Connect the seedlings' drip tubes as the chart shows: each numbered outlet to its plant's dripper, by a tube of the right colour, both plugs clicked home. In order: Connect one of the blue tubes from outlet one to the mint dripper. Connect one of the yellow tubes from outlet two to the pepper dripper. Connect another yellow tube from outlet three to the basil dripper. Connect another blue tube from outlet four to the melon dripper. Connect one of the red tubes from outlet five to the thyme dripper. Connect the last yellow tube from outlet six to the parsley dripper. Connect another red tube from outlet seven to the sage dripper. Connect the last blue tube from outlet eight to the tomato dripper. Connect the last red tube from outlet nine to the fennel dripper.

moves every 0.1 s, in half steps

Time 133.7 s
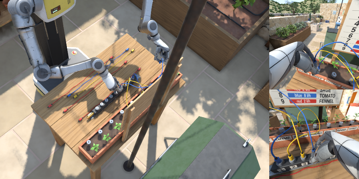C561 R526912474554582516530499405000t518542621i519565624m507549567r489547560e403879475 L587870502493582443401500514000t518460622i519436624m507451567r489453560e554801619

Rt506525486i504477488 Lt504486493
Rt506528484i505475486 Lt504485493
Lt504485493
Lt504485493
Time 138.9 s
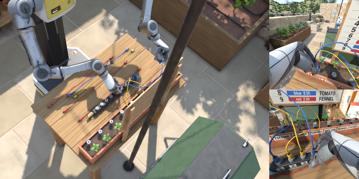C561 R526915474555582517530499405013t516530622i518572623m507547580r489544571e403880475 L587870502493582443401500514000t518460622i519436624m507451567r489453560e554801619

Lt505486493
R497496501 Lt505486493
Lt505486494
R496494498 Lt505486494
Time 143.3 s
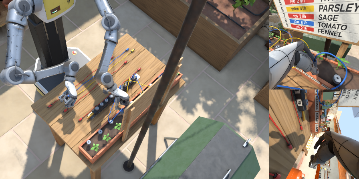C561 R440900431441557443570500428013t516530622i518572623m507547580r489544571e376842444 L529894424503582443400501496000t518459622i518436624m507451567r489453559e504829538

Lt505486493
R500498504 L501496507t504486493
R502498505 L502496510t504486493e499496497
L503498508t504486493r500501500
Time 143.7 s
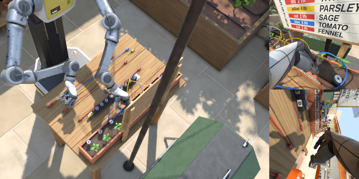C561 R440900432441557443570500428013t516530622i518572623m507547580r489544571e376842444 L530894425503582443400501496000t518459622i518435624m507451567r489453560e505828539

Lt504486493
Lt504486493
Lt504486493
Lt504486493
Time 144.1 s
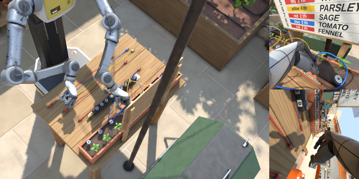C561 R440900432441557443570500428013t516530622i518572623m507547580r489544571e376842444 L530894425503582443400501496000t518459622i518435624m507451567r489454560e505828539

L497500503t504486493
L495502502498500499500t504486493
L496504505t504487493
L500506504t504487493
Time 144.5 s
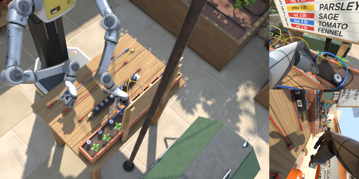C561 R440900432441557443570500428013t516530622i518572623m507547580r489544571e376842444 L529895424503582443400501496000t518459622i518436624m507451567r489454560e504829538

L502508505t504486494
L499506506t504486494i502511495
L498504505t504485494i502513495
Lt505483492i503515493
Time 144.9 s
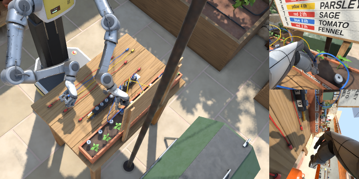C561 R440900432441557443570500428013t516530622i518572623m507547580r489544571e376842444 L530896425503582443400501496000t518459622i519436624m507451567r489454560e504830538

Lt505480490i504518491
Lt505477488i504521489
Lt505475487i501524486
Lt506473486i498525484
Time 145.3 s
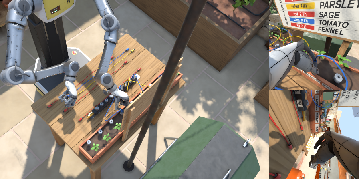C561 R440900432441557443570500428013t516530622i518572623m507547580r489544571e376842444 L529896424503582443400501496000t518459621i520436624m507451567r489454560e503830538

hold
Li505525485
hold
hold
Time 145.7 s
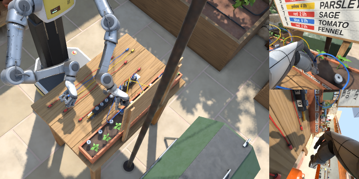C561 R440900432441557443570500428013t516530622i518572623m507547580r489544571e376842444 L530896424503582443400501496000t518459622i519436624m507451567r489454560e504830538

hold
L499504506499500502500
L499506506498500504500
L499510506
